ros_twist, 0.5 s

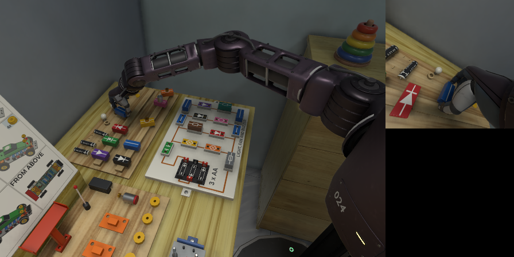R 588 -480 43, -1 0 -100, 78 -62 -1, 26, tips 12 13 104, 13 67 105, 5 37 60, -8 34 53, -18 33 49. Base. Camera 401 155 568, -6 -71 -70, -100 7 2

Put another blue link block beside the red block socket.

twist: {linear: {x: -0.023, y: -0.026, z: 0.118}, angular: {x: 0.00, y: -0.01, z: -0.33}}
gripper: {position: 0.011}
thumb: {thumb_x: 0.000, thumb_y: 0.003, thumb_z: 0.000}
index: {index_x: 0.000, index_y: -0.003, index_z: 0.000}
middle: {middle_x: 0.000, middle_y: 0.000, middle_z: -0.008}
ring: {ring_x: 0.000, ring_y: 0.000, ring_z: -0.002}
little: {little_x: 0.000, little_y: 0.000, little_z: -0.005}
cmd_vel: {linear: {x: 0.000, y: 0.000}, angular: {z: 0.000}}
